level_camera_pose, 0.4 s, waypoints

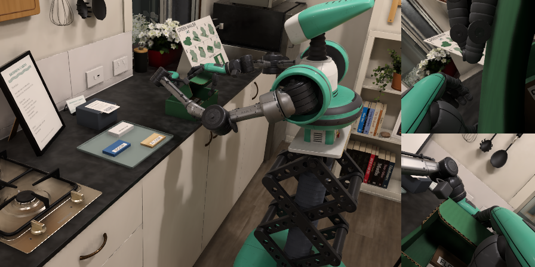R 31 603 1608, -49 86 14, -83 -51 23, 96, tips 15 -7 123, 21 104 125, 4 106 125, -12 107 122, -28 105 102. L -78 669 1699, 9 89 45, -19 46 -87, 41, tips 19 -18 124, 21 -75 125, 4 -75 126, -12 -75 122, -28 -78 109. Base. Camera 1631, 3 46 89, 100 -6 0
R508651652451586514417449523096t500500500i500500500m500500500r500500500l500500500 L481667675509589545481546413041t500500500i500500500m500500500r500500500l500500500 B500500500

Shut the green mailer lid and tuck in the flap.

R514640649452586513417450523096t500495500i500503499m500500501l500499501 L481667675510589545480547414041t496499500i500499500m500499500r500499500l500499500
